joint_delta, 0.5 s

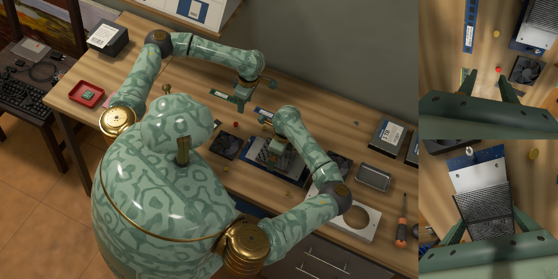R joints 91 15 -87 88 112 -108 -1, 518 -24 39, 1 0 -100, 95 32 1, 98. L joints 110 35 -102 92 125 -98 14, 559 178 96, -1 0 -100, -95 -32 1, 48. Torso joints 219. Base. Camera -265 -467 1419, 40 39 -83, 73 -69 2

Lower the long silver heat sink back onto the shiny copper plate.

R492498499494493505494488 L500500500499501500499500 B500500500
